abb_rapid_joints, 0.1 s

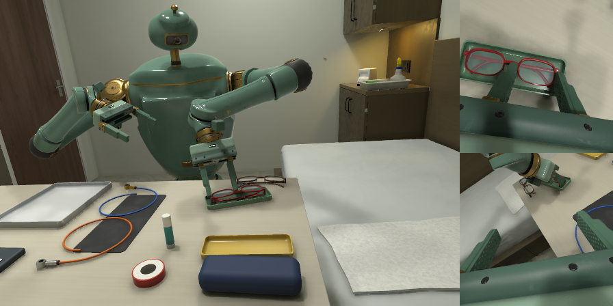R joints 59 52 -28 144 -120 70 -2, 456 -80 164, 34 83 -44, 88 -44 -16, 110. L joints 119 32 -109 111 -154 96 67, 631 153 33, 57 18 -80, 19 -98 -8, 53. Torso joints 127. Camera 1278 195 318, -96 -2 -29, 0 100 -8
T_ROB_R: MoveAbsJ [59.4,52.0,-28.1,144.0,-120.3,69.5,-2.5], vmax, fine, tool0;
T_ROB_R: g_MoveTo 110.0;
T_ROB_L: MoveAbsJ [119.5,31.5,-108.7,110.6,-153.9,96.0,66.7], vmax, fine, tool0;
T_ROB_L: g_MoveTo 53.4;
Set_torso [127.2];

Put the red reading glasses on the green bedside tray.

T_ROB_R: MoveAbsJ [59.5,51.9,-28.1,144.1,-120.4,69.6,-2.4], vmax, fine, tool0;
T_ROB_L: MoveAbsJ [119.2,31.7,-109.0,110.8,-154.2,95.7,67.1], vmax, fine, tool0;
T_ROB_L: g_MoveTo 50.8;
